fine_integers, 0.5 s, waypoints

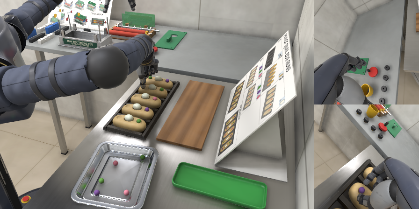R 524 1 49, 0 0 -100, 37 93 0, 11, tips 15 28 125, 15 65 126, 6 43 71, -10 40 63, -21 39 58. L 501 280 254, 0 0 -100, -100 0 0, 96, tips 15 12 123, 21 -106 124, 4 -106 125, -13 -107 122, -28 -104 102. Camera 291 -941 605, 24 79 -56, 96 -30 -1
52358,86,4938,5962,30813,61,1117,1535,2820,12474,1486,6533,12588,612,4342,7110,-983,4041,6287,-2141,3949,5758,50063,28006,25436,22217,-22191,-21,9600,1510,1200,12309,2106,-10566,12423,400,-10620,12530,-1251,-10689,12155,-2812,-10439,10221

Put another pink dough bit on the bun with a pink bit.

52165,-440,6573,5962,30814,63,1168,1549,2811,12476,1454,6638,12592,613,4318,7370,-985,4004,6524,-2067,3884,5898,50057,27981,25443,22224,-22186,-24,9600,1510,1199,12309,2106,-10566,12423,400,-10620,12530,-1251,-10689,12155,-2812,-10439,10221
